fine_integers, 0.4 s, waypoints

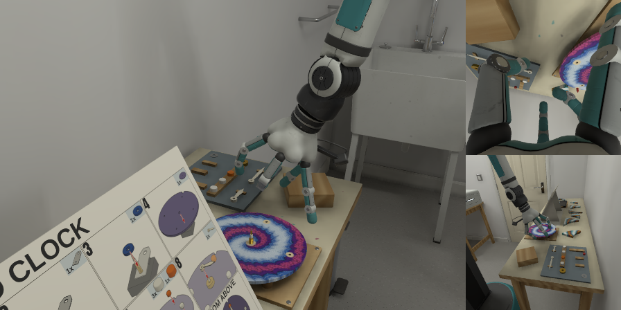R 519 202 94, 44 6 -90, 45 85 28, 70, tips 0 -48 147, 113 -37 129, 14 20 133, -33 46 147, -113 -37 129. Base. Camera 193 906 524, 45 -78 -43, -86 -50 1
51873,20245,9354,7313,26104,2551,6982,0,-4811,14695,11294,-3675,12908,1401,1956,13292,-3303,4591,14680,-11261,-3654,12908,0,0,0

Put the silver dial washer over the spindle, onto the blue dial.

57086,16258,8385,10391,26539,3318,4634,0,-2950,13321,11283,-3710,12886,1395,1967,13282,-2197,3010,13987,-11238,-3713,12891,1,2,2
